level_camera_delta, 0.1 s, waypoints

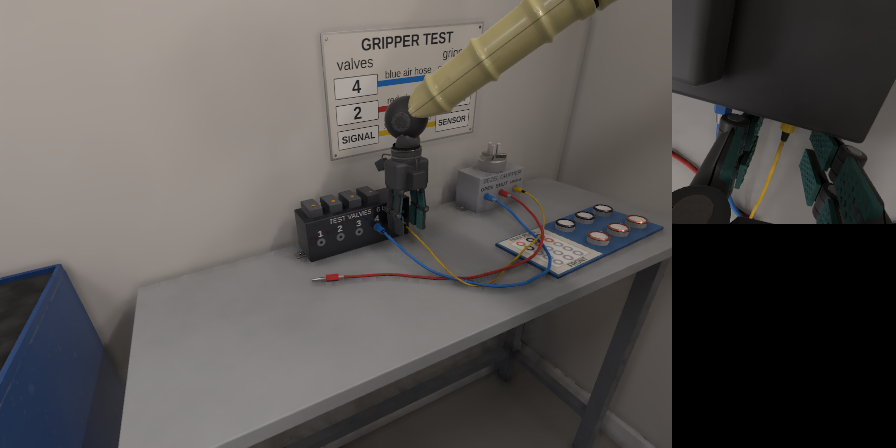R 134 373 724, 1 100 -3, 92 0 39, 44. Base. Camera 1311, -3 45 89, 100 8 0

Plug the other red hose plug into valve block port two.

R501483494500500500500 B500500500
